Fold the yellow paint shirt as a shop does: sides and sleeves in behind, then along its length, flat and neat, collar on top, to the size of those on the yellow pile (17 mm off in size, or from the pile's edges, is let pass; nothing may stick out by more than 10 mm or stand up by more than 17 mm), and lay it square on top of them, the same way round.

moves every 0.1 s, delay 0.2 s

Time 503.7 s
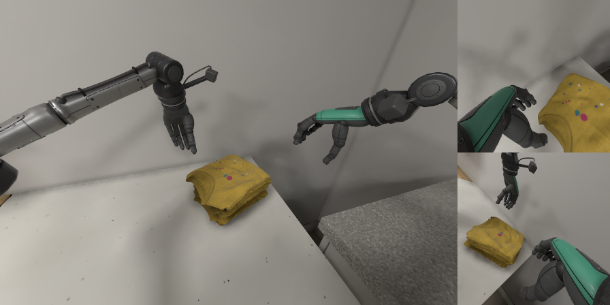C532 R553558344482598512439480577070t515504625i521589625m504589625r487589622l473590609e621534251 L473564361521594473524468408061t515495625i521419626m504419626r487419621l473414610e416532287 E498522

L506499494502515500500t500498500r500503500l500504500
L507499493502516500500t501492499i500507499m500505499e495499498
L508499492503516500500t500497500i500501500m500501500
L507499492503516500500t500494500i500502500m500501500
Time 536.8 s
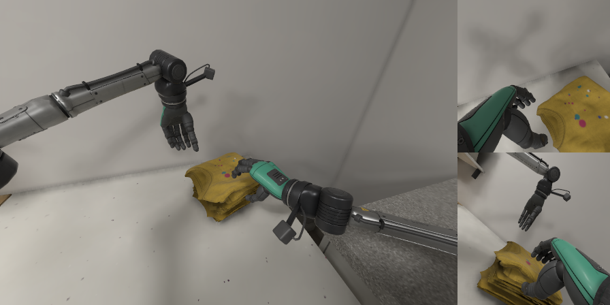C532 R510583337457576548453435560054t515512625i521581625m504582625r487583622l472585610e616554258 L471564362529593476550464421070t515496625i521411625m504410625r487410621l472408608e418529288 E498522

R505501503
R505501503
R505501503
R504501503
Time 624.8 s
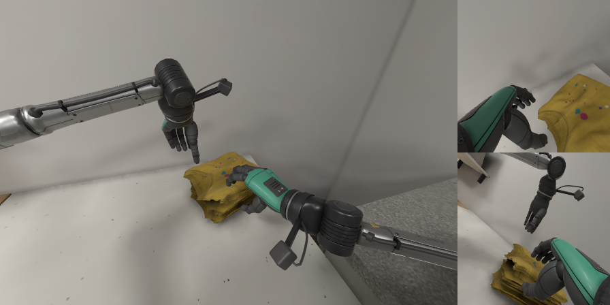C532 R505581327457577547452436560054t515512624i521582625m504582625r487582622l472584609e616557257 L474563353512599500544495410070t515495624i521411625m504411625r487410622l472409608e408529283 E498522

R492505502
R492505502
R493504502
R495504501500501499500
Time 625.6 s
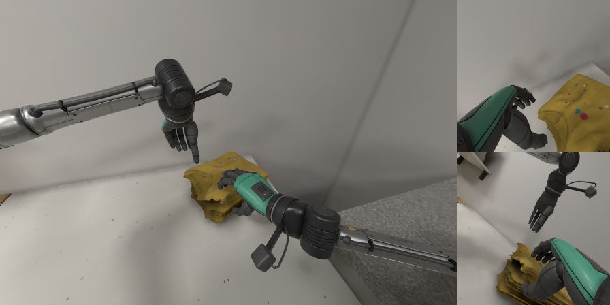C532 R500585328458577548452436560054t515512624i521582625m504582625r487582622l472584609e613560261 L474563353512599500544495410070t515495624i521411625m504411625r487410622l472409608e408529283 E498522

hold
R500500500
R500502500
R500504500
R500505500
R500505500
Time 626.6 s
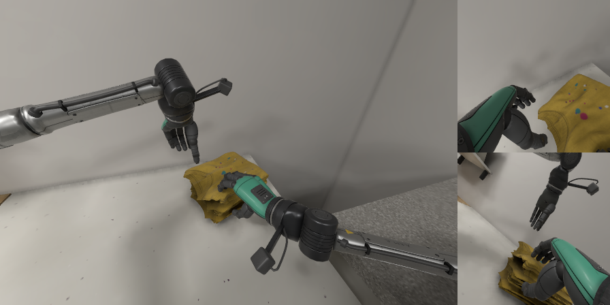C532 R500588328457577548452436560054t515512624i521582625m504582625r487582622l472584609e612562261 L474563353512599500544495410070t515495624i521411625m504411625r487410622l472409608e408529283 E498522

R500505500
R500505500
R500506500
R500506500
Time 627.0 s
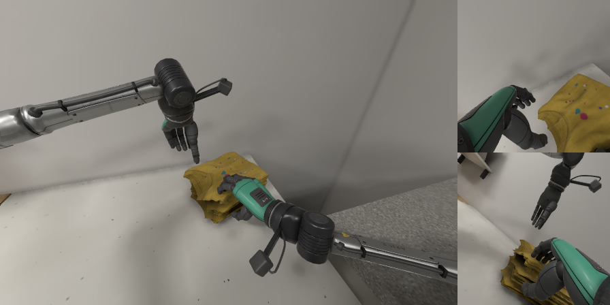C532 R500591329457577548452436560054t515512624i521582625m504582625r487582622l472584609e612564261 L474563353512599500544495410070t515495624i521411625m504411625r487410622l472409608e408529283 E498522

R500506500
R500505501
R499504501
R499504500
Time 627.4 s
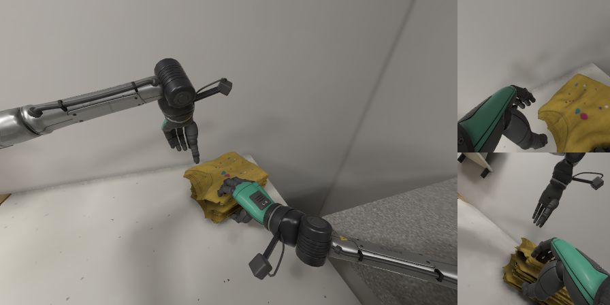C532 R500593329457577548452436560055t515512624i521582625m504582625r487582622l472584609e611565260 L474563353512599500544495410070t515495624i521411625m504411625r487410622l472409608e408529283 E498522

hold
hold
R500500500
hold
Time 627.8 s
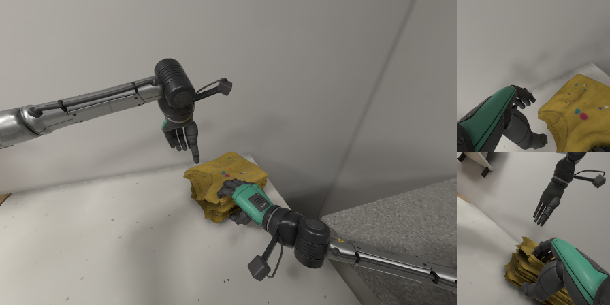C532 R499594329457577548452436560055t515512624i521582625m504582625r487582622l472584609e611566260 L474563353512599500544495410070t515495624i521411625m504411625r487410622l472409608e408529283 E498522

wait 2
R500496500
R500493500
R500490500
R501489499
R501489499
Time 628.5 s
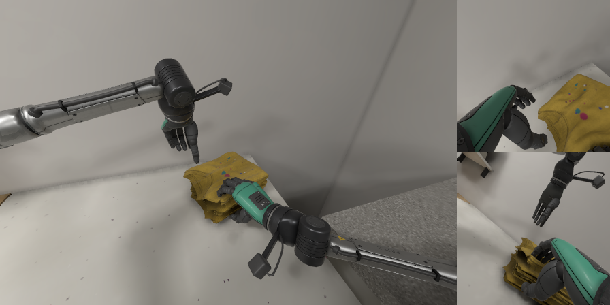C532 R499592329457577548452436560055t515512624i521582625m504582625r487582622l472584609e611565261 L474563353512599500544495410070t515495624i521411625m504411625r487410622l472409608e408529283 E498522

R501489500
R500489501
R501490500
R501492500
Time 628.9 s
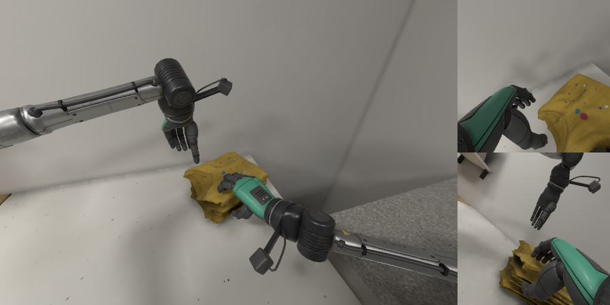C532 R500588329457577548453436560055t515512624i521582625m504582625r487582622l472584609e612563261 L474563353512599500544495410070t515495624i521411625m504411625r487410622l472409608e408529283 E498522

R503494501
R506495504
R509496506500501500500e505491497
R512497507
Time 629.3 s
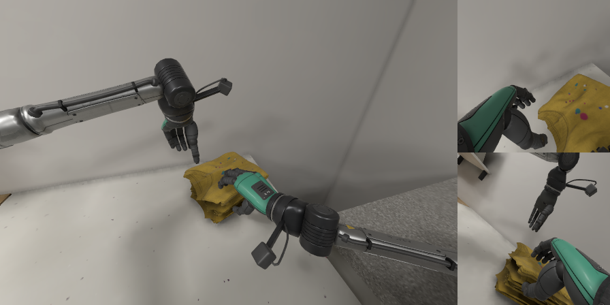C532 R501585330457577548452436560055t515512624i521582625m504582625r487582622l472584609e613561261 L474563353512599500544495410070t515495624i521411625m504411625r487410622l472409608e408529283 E498522

R512497507
R511499507
R510500507
R509501507
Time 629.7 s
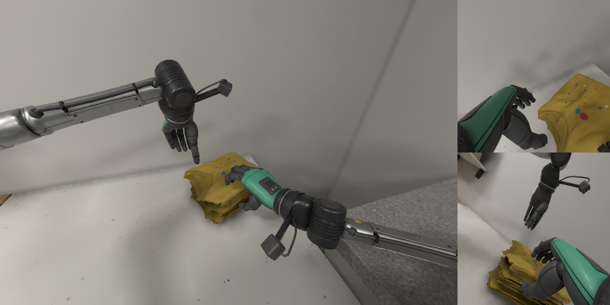C532 R506585333458577548453436561055t515512624i521582625m504582625r487582622l472584609e615558259 L474564353512599500544495410070t515495624i521411625m504411625r487410622l472409608e408529283 E498522

R509501506
R508501505
R506501505
R505502505
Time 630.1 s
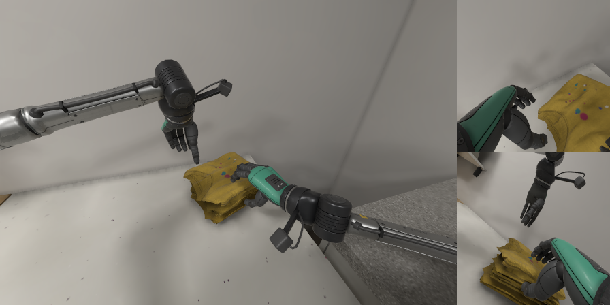C532 R510585335458577548453436560055t515512624i521582625m504582625r487582622l472584609e616557257 L474564353512599500544495410070t515495624i521411625m504411625r487410622l472409608e408529283 E498522

R505502504
R503501502
hold
hold
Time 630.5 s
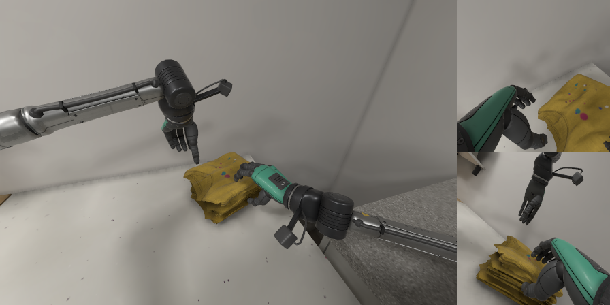C532 R511586337458577548453436561055t515512624i521582625m504582625r487582622l472584609e617557257 L474564353512599500544495410070t515495624i521411625m504411625r487410622l472409608e408529283 E498522

hold
R499500500
R499502500500499500500
R499503500
R500504500
R500505500
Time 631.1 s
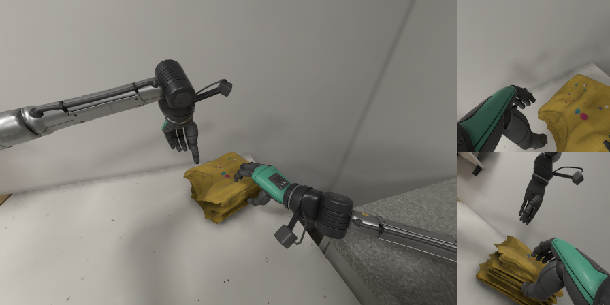C532 R511587337457577548452436560055t515512624i521582625m504582625r487582622l472584609e616557257 L474564353512599500544495410070t515495624i521411625m504411625r487410622l472409608e408529283 E498522

R499506500
R499505500
R499505500
R500506500
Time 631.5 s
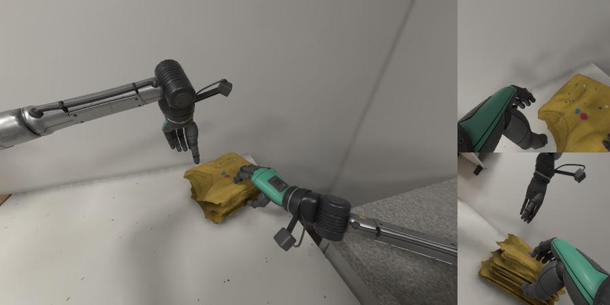C532 R511589337457577548452436560055t515512624i521582625m504582625r487582622l472584609e616558257 L474564353512599500544495410070t515495624i521411625m504411625r487410622l472409608e408529283 E498522

R500506501
R500505501
R499505500
R499506500
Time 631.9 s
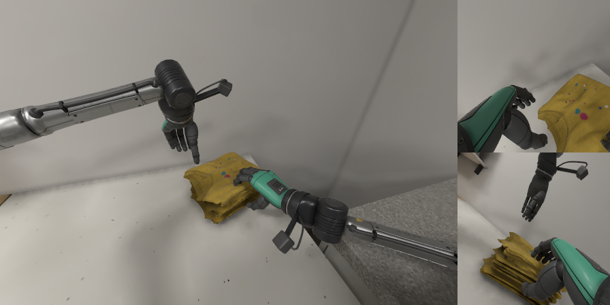C532 R511591337457577548452436560055t515512624i521582625m504582625r487582622l472584609e615560257 L474564353512599500544495410070t515495624i521411625m504411625r487410622l472409608e408529283 E498522

R500505501
R500505501
R500504500
R499504500
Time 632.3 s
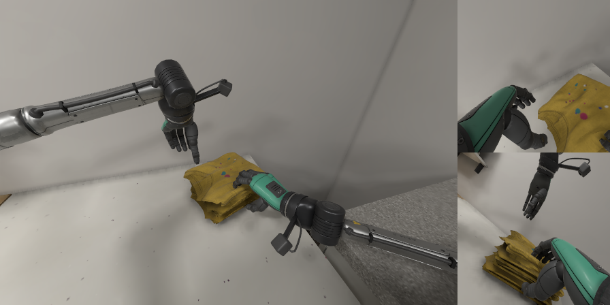C532 R510594338457577548452436560055t515512624i521582625m504582625r487582622l472584609e615561257 L474564353512599500544495410070t515495624i521411625m504411625r487410622l472409608e408529283 E498522

hold
R500501500
hold
hold
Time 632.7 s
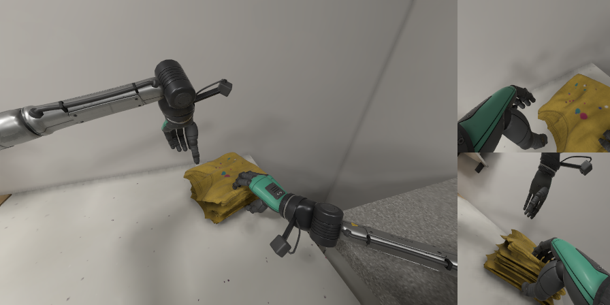C532 R510595338457577548452436560055t515512624i521582625m504582625r487582622l472584609e615562257 L474564353512599500544495410070t515495624i521411625m504411625r487410622l472409608e408529283 E498522

hold
R500497499
R500493499
R500490500
R500488500
R500487499
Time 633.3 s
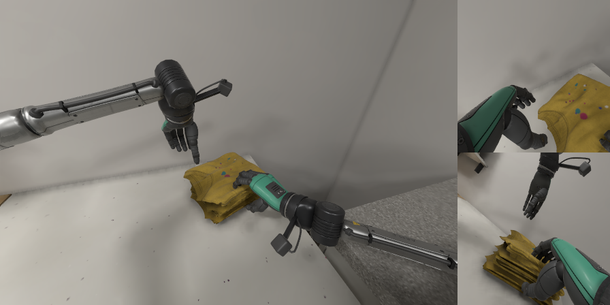C532 R510593338457577548452436560055t515512624i521582625m504582625r487582622l472584609e615561257 L474564353512599500544495410070t515495624i521411625m504411625r487410622l472409608e408529283 E498522

R500486499
R501487499
R501486498
R503485496
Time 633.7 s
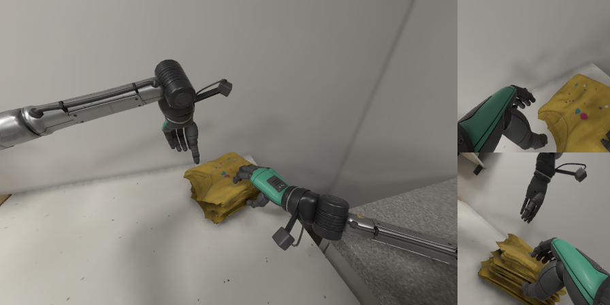C532 R511587337457577548452436560055t515512624i521582625m504582625r487582622l472584609e616558257 L474564353512599500544495410070t515495624i521411625m504411625r487410622l472409608e408529283 E498522

R505485494
R508486492
R509487491
R509489491
